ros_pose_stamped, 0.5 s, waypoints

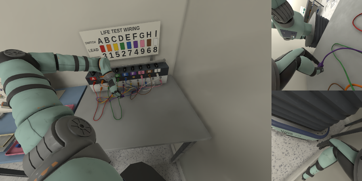R 57 -299 383, -21 -43 -88, 50 72 -47, 81, tips 13 -10 103, 18 89 104, 3 90 105. L 338 400 961, 31 -24 -92, 61 79 0, 2, tips 13 -28 105, 13 -49 105, 5 -38 54. Base. Head 41 37. Camera 136 58 1349, 51 52 -68, 65 -76 -10
right_pose: {position: {x: 0.0569, y: -0.2991, z: 0.3828}, orientation: {x: -0.281, y: -0.928, z: 0.242, w: 0.040}}
right_gripper: {position: 0.0806}
right_thumb: {thumb_x: 0.0126, thumb_y: -0.0104, thumb_z: 0.1033}
right_index: {index_x: 0.0178, index_y: 0.0890, index_z: 0.1043}
right_middle: {middle_x: 0.0034, middle_y: 0.0897, middle_z: 0.1053}
left_pose: {position: {x: 0.3378, y: 0.3999, z: 0.9612}, orientation: {x: 0.314, y: 0.928, z: -0.065, w: 0.190}}
left_gripper: {position: 0.0024}
left_thumb: {thumb_x: 0.0135, thumb_y: -0.0284, thumb_z: 0.1045}
left_index: {index_x: 0.0133, index_y: -0.0488, index_z: 0.1053}
left_middle: {middle_x: 0.0055, middle_y: -0.0380, middle_z: 0.0540}
base: {forward: 0.0000, left: 0.0000, turn_left: 0.000}
head: {pan: 0.712, tilt: 0.640}

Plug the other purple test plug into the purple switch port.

right_pose: {position: {x: 0.0571, y: -0.2991, z: 0.3829}, orientation: {x: -0.281, y: -0.928, z: 0.242, w: 0.041}}
right_thumb: {thumb_x: 0.0126, thumb_y: -0.0103, thumb_z: 0.1033}
right_middle: {middle_x: 0.0034, middle_y: 0.0896, middle_z: 0.1053}
left_pose: {position: {x: 0.3760, y: 0.4073, z: 0.9642}, orientation: {x: 0.141, y: 0.969, z: -0.029, w: 0.203}}
left_gripper: {position: 0.0000}
left_thumb: {thumb_x: 0.0142, thumb_y: -0.0408, thumb_z: 0.1002}
left_index: {index_x: 0.0153, index_y: -0.0367, index_z: 0.1012}
left_middle: {middle_x: 0.0055, middle_y: -0.0380, middle_z: 0.0530}
base: {forward: 0.0001, left: 0.0001, turn_left: 0.000}
